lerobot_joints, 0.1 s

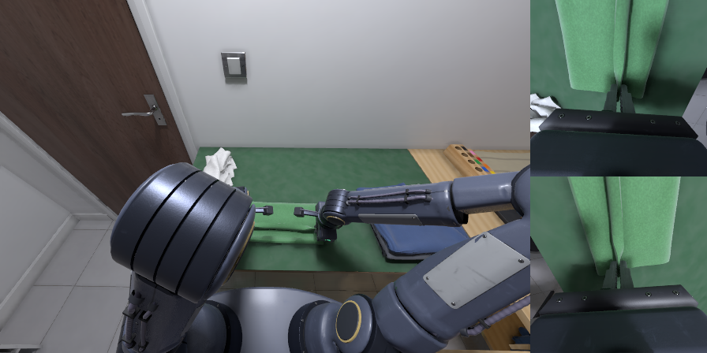R joints 24 22 37 135 -67 38 -20, 353 -183 839, 22 0 -98, 97 -8 22, 5. L joints -74 46 -58 126 34 26 -100, 370 76 840, 21 0 -98, -97 7 -21, 6. Torso joints 451. Base. Head 0 49. Camera 50 -1 1462, 66 0 -75, 0 -100 0
{"right_j1.pos": 24.2, "right_j2.pos": 21.6, "right_j3.pos": 37.5, "right_j4.pos": 134.9, "right_j5.pos": -66.7, "right_j6.pos": 38.4, "right_j7.pos": -19.6, "right_grip.pos": 5, "left_j1.pos": -73.8, "left_j2.pos": 45.8, "left_j3.pos": -57.9, "left_j4.pos": 126.3, "left_j5.pos": 34.0, "left_j6.pos": 26.2, "left_j7.pos": -100.1, "left_grip.pos": 5, "t1.pos": 451.0, "forward.pos": 0.0, "left.pos": 0.0, "turn_left.pos": 0.0, "pan.pos": 0.0, "tilt.pos": 48.8}

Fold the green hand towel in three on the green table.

{"right_j1.pos": 24.6, "right_j2.pos": 21.7, "right_j3.pos": 38.1, "right_j4.pos": 134.4, "right_j5.pos": -64.0, "right_j6.pos": 39.5, "right_j7.pos": -21.8, "right_grip.pos": 20, "left_j1.pos": -73.6, "left_j2.pos": 45.9, "left_j3.pos": -58.0, "left_j4.pos": 125.9, "left_j5.pos": 33.4, "left_j6.pos": 28.0, "left_j7.pos": -99.8, "left_grip.pos": 21, "t1.pos": 451.0, "forward.pos": 0.0, "left.pos": 0.1, "turn_left.pos": 0.0, "pan.pos": 0.0, "tilt.pos": 48.8}
